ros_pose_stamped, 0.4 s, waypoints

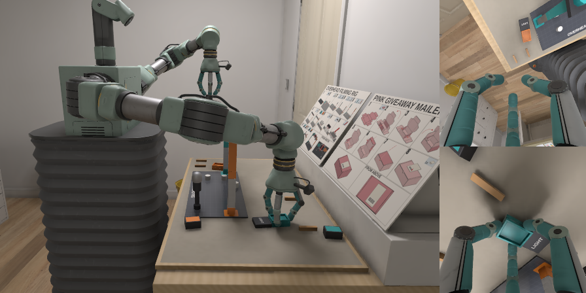R 577 -229 33, 0 0 -100, -99 -12 0, 43, tips 0 -29 146, 26 14 146, -26 14 146. L 356 358 337, -1 0 -100, 5 -100 0, 36, tips 0 26 146, 22 -13 147, -23 -13 147. Base. Camera 391 -1045 455, 1 97 -25, 100 -1 1
right_pose: {position: {x: 0.5768, y: -0.2293, z: 0.0332}, orientation: {x: 0.748, y: -0.664, z: -0.002, w: 0.001}}
right_gripper: {position: 0.0431}
right_thumb: {thumb_x: 0.0000, thumb_y: -0.0292, thumb_z: 0.1459}
right_index: {index_x: 0.0264, index_y: 0.0141, index_z: 0.1459}
right_middle: {middle_x: -0.0259, middle_y: 0.0142, middle_z: 0.1462}
left_pose: {position: {x: 0.3560, y: 0.3578, z: 0.3373}, orientation: {x: 1.000, y: 0.026, z: -0.004, w: 0.001}}
left_gripper: {position: 0.0360}
left_thumb: {thumb_x: 0.0000, thumb_y: 0.0260, thumb_z: 0.1463}
left_index: {index_x: 0.0224, index_y: -0.0130, index_z: 0.1469}
left_middle: {middle_x: -0.0228, middle_y: -0.0126, middle_z: 0.1472}
base: {forward: 0.0000, left: 0.0000, turn_left: 0.000}

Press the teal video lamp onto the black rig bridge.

right_pose: {position: {x: 0.5773, y: -0.2295, z: 0.0438}, orientation: {x: 0.748, y: -0.664, z: -0.002, w: 0.001}}
right_gripper: {position: 0.0270}
right_thumb: {thumb_x: 0.0000, thumb_y: -0.0155, thumb_z: 0.1406}
right_index: {index_x: 0.0076, index_y: 0.0045, index_z: 0.1382}
right_middle: {middle_x: -0.0066, middle_y: 0.0040, middle_z: 0.1380}
left_pose: {position: {x: 0.3560, y: 0.3578, z: 0.3373}, orientation: {x: 1.000, y: 0.026, z: -0.004, w: 0.000}}
left_gripper: {position: 0.0364}
left_thumb: {thumb_x: 0.0000, thumb_y: 0.0261, thumb_z: 0.1463}
left_index: {index_x: 0.0225, index_y: -0.0132, index_z: 0.1470}
left_middle: {middle_x: -0.0230, middle_y: -0.0126, middle_z: 0.1471}
